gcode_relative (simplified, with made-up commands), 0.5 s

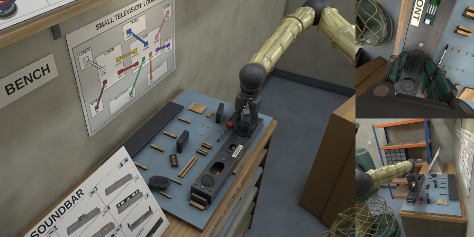R 559 -258 88, -1 0 -100, 93 -38 -1, 47. Base. Camera 631 727 897, 15 -77 -62, -98 -18 -1

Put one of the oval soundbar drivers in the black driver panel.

G91 G1 X0.4 Y-0.4 Z0.0 A0.0 B0.0 C0.0 S61.6
